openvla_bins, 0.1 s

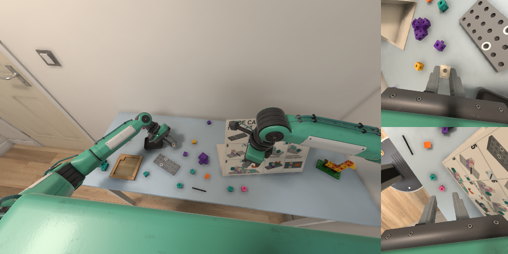R 214 127 523, 0 64 77, 44 -69 57, 32. L -99 95 780, 67 62 40, -74 57 36, 19. Base. Head 6 50. Camera 1487, 0 -64 -77

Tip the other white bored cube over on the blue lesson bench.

128 128 128 128 128 128 74 127 131 125 146 146 139 1 128 128 128 128 128
